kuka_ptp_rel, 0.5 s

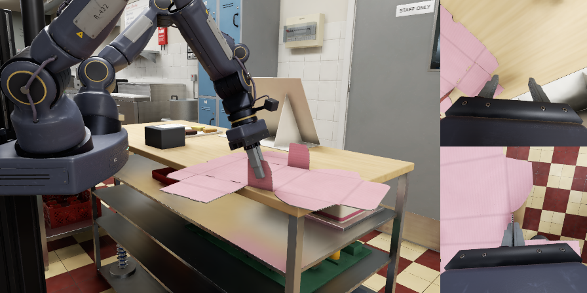R joints -4 47 7 101 -70 39 -76, 539 -163 882, 31 -17 -94, -63 -78 -7, 2. L joints 14 38 8 82 -24 61 5, 533 292 963, -1 -7 -100, -1 100 -7, 65. Torso joints 549. Base. Camera 400 -917 1103, 5 98 -20, 100 -5 1

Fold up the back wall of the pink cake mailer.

R: PTP_REL {A1 4.56, A2 6.29, A3 7.65, A4 -12.42, A5 3.95, A6 0.71, A7 -27.07}
R: GRIP(0.0)
L: GRIP(65.1)
